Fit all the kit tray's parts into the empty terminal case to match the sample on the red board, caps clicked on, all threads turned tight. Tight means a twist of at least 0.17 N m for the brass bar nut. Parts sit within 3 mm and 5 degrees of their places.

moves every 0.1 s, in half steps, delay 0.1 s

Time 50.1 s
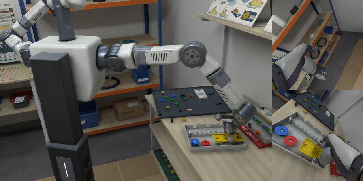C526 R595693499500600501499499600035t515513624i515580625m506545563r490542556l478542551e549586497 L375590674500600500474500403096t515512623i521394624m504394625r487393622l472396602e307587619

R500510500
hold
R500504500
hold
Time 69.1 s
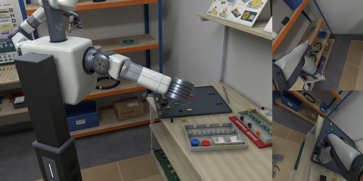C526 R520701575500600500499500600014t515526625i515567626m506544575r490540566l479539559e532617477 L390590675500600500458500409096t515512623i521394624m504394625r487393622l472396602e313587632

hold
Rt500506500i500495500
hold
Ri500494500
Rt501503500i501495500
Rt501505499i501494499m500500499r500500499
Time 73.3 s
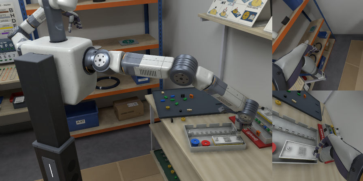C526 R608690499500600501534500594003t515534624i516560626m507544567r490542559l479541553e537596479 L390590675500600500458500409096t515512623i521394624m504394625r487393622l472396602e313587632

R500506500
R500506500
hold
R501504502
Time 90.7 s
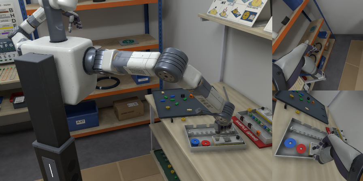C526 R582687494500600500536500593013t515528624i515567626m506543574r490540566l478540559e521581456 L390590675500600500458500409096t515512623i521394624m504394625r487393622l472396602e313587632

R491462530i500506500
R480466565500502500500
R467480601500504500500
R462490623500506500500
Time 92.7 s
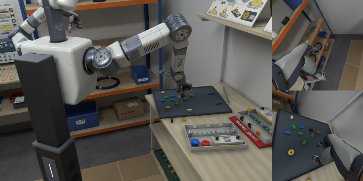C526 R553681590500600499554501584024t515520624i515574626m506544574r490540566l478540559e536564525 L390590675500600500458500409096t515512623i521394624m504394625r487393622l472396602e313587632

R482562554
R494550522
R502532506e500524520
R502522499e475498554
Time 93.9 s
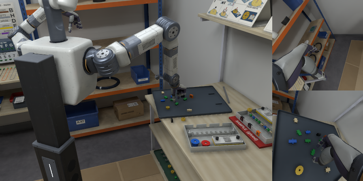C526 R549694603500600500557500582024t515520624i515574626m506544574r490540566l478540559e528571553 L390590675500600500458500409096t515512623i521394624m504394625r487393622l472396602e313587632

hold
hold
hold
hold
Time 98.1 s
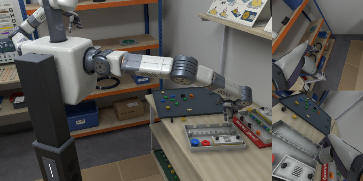C526 R600683520500600500500500600019t515523624i515571626m506544574r490540566l478540559e536596479 L390590675500600500458500409096t515512623i521394624m504394625r487393622l472396602e313587632

R435488602500516500500
R430494615500520500500
R428498621500522500500
R427500619500524500500
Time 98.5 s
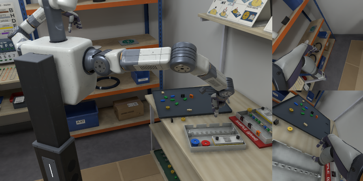C526 R586681543500600499513501599024t515520624i515574626m506544574r490540566l478540559e536582480 L390590675500600500458500409096t515512623i521394624m504394625r487393622l472396602e313587632

R428500616502526499500
R432498614502526499500
R429498618502526499500
R428500621502526499500
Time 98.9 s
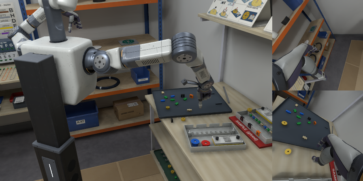C526 R574681563500600500528500596024t515520624i515574626m506544574r490540566l478540559e538576488 L390590675500600500458500409096t515512623i521394624m504394625r487393622l472396602e313587632

R426502621500528500500
R425502619500526500500
R425508619500524500500
R427518614502522499500
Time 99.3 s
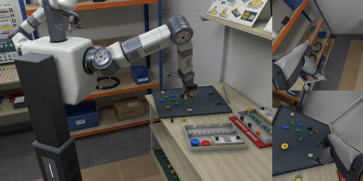C526 R560681587500600499545500589024t515520624i515574626m506544574r490540566l478540559e537566517 L390590675500600500458500409096t515512623i521394624m504394625r487393622l472396602e313587632

R441540591500518500500
R462558562500514500500
R482558529500510500500
R496544511e491532541
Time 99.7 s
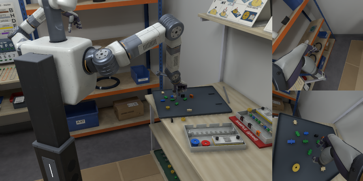C526 R550690603500600499555501583024t515520624i515574626m506544574r490540566l478540559e532568543 L389590676500600500458500409096t515512623i521394624m504394625r487393622l472396602e313587632

R502528499502502499500e474508555
Re474498546
hold
hold
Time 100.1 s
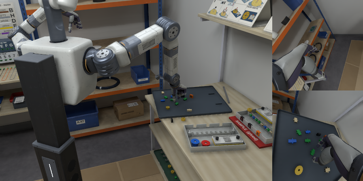C526 R550695603500600500556500583024t515520624i515574626m506544574r490540566l478540559e529571552 L390590675500600500458500409096t515512623i521394624m504394625r487393622l472396602e313587632

R501500497
hold
hold
hold
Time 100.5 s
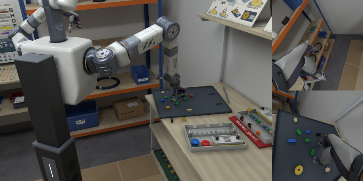C526 R550695603500600500556500583024t515520624i515574626m506544574r490540566l478540559e528571553 L390590675500600500458500409096t515512623i521394624m504394625r487393622l472396602e313587632

hold
hold
hold
Rt501505500i500494500
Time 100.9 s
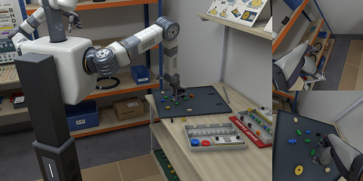C526 R550694603500600500556500583024t515520624i515574626m506544574r490540566l478540559e528571553 L390590675500600500458500409096t515512623i521394624m504394625r487393622l472396602e313587632

R500498500
R500480500t501505500i500494500
R503456497500498500500t500504500i500494499e502466475
R516436476500494500500t500504500e517454434
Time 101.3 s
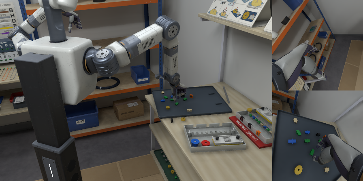C526 R550692603500600500556500583016t515525624i515568626m506544574r490540566l478540559e528570552 L390590675500600500458500409096t515512623i521394624m504394625r487393622l472396602e313587632

R533436446500490500500e535462389
R555452415500486500500t499500500i500499500e549484350
R568474394500480500500t500504499i500495499m500500499r500500499
R576490382500476500500t500502500i500499500m500500501r499500500
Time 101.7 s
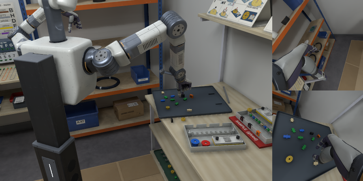C526 R559681589501600500548500588011t515528624i516564625m506543574r490540566l478540559e536564525 L390590675500600500458500409096t515512623i521394624m504394625r487393622l472396602e313587632

R575498381500474500500t500505499i500496499m501500500r500500499
R575500381498474501500t500500501i500502501m500500501r500500501
R575500381498474501500t500504499i500496499m500500499r500500499
R577500380498472501500t500499500i500502500m499500500r500500501
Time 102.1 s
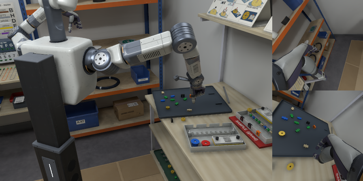C526 R572680568501600500534500594007t515531624i516563625m506543574r490540566l478540559e539570501 L390590675500600500458500409096t515512623i521394624m504394625r487393622l472396602e313587632

R574502383501472502500t500499500i500501500e487554410
R574502383501472502500i499503501m500500501
R574500385500474500500
R574500385499476498500
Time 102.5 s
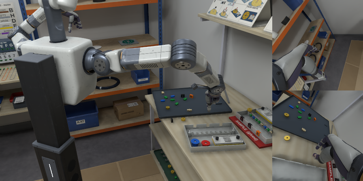C526 R588681542500600500514500599008t515530624i515564625m506543574r490540566l478540559e536582480 L390590675500600500458500409096t515512623i521394624m504394625r487393622l472396602e313587632

R574502385499478498500
R566510395498482501500
R554518413498486501500
R533530444498492501500
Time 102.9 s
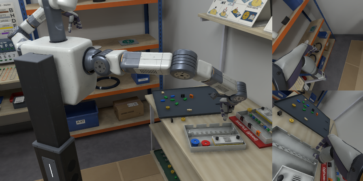C526 R599682523500600500502500600008t515530624i515564625m506543574r490540566l478540559e536590479 L390590675500600500458500409096t515512623i521394624m504394625r487393622l472396602e313587632

R515536474498496501500
R502528495
hold
hold
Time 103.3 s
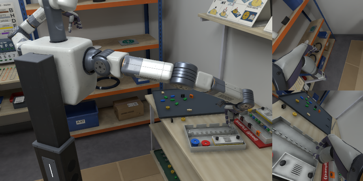C526 R602688518500600500499500600008t515530624i515564625m506543574r490540566l478540559e536602479 L390590675500600500458500409096t515512623i521394624m504394625r487393622l472396602e313587632

hold
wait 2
R502498499
hold
hold
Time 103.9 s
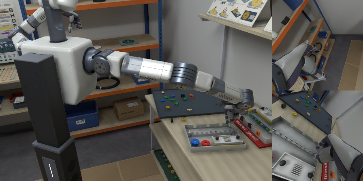C526 R603687518500600500499500600008t515530624i515564625m506543574r490540566l478540559e536602479 L390590675500600500458500409096t515512623i521394624m504394625r487393622l472396602e313587632

hold
R497482508t500493500i500506500
R489464520t500490500i500510500
R470460548502504499500t500491500
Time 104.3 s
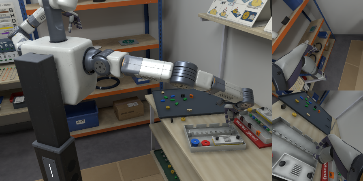C526 R602685519500600500499500600013t515527624i515566625m506543575r490540566l478540559e536601479 L390590675500600500458500409096t515512623i521394624m504394625r487393622l472396602e313587632

R448476577502510499500
R433488603500516500500
R427494614500520500500
R426498617500522500500
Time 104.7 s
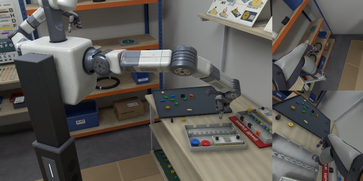C526 R592681535500600500506500600023t515520624i515574625m506543575r490540566l478540559e536586479 L390590675500600500458500409096t515512623i521394624m504394625r487393622l472396602e313587632

R426500617502524499500
R427498619502528499500
R428496621502528499500
R427496619502528499500
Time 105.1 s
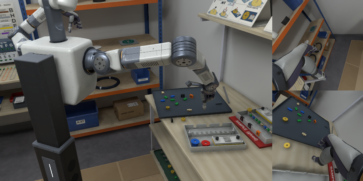C526 R578680558501600500524500597024t515520624i515574625m506543575r490540566l478540559e537579485 L390590675500600500458500409096t515512623i521394624m504394625r487393622l472396602e313587632

R424500622503528501500
R423502620501528502500
R424502618500526500500
R424506618500524500500
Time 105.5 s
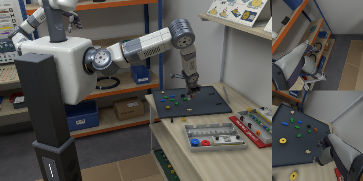C526 R562680585500600500544500590024t515520624i515574625m506543575r490540566l478540559e537565518 L390590675500600500458500409096t515512623i521394624m504394625r487393622l472396602e313587632

R428518612502522499500
R440542589502518499500e479528612
R462560558500514500500e493550570
R483562527500508500500e502554540
